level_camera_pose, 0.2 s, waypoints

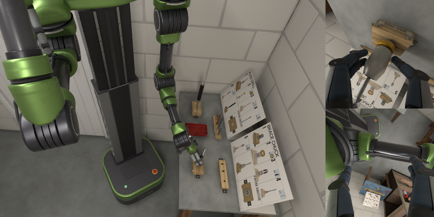R -310 329 496, 0 100 0, 49 0 -87, 126, tips 0 -75 146, 12 74 147, -12 74 147. L 260 1137 553, 54 78 -33, 1 39 92, 54, tips 0 36 145, 12 -34 146, -12 -35 147. Camera 2034, 3 78 63, 100 -4 0
R422582374500600500549500413126t500500500i500500500m500500500 L565784388554578467501539592054t500500500i500500500m500500500

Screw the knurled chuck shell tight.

R423582374500600500549500413126 L565784388562578506445538575054t500499500
